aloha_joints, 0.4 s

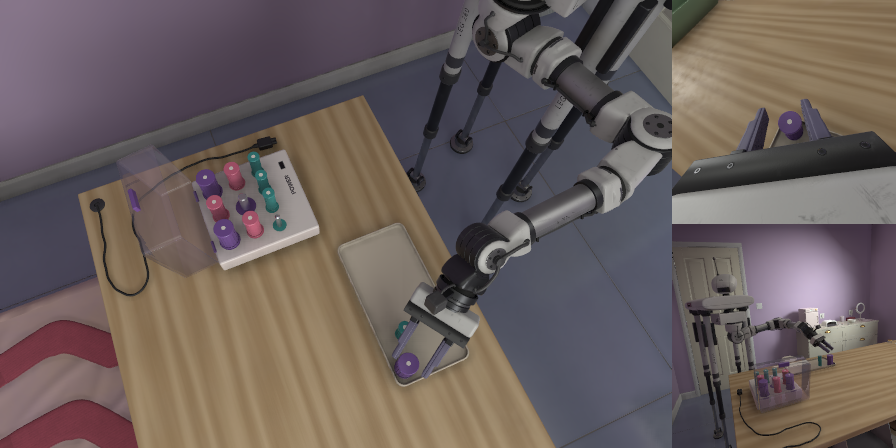R joints -84 97 89 100 118 44 -45, 844 326 102, 79 19 -58, 23 -97 -1, 46. Torso joints 553. Base. Camera 1021 330 959, -27 -29 -92, -73 68 0
[-1.469, 1.701, 1.559, 1.754, 2.061, 0.773, -0.780, 0.42, 0.553, 0.000, 0.000, 0.000]

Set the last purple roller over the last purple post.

[-1.459, 1.638, 1.601, 1.744, 2.146, 0.748, -0.803, 0.42, 0.553, 0.000, 0.000, 0.000]
